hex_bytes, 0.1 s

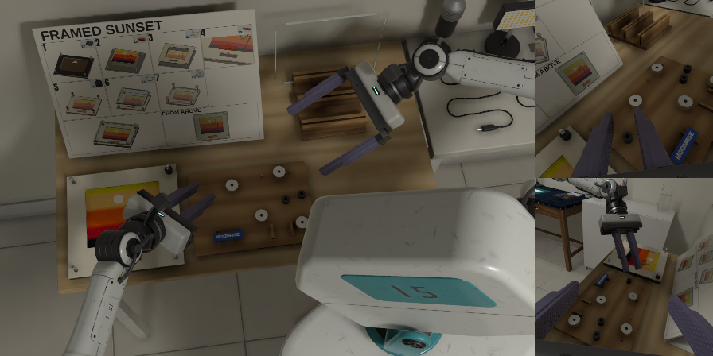R 80 1153 559, -81 44 -38, -42 0 91, 128. L -134 1257 486, 45 64 62, 81 0 -59, 30. Base. Camera 2131, 0 92 38, 100 0 0

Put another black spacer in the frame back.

8008008008008008000027A97FC846800800800CC2800800800
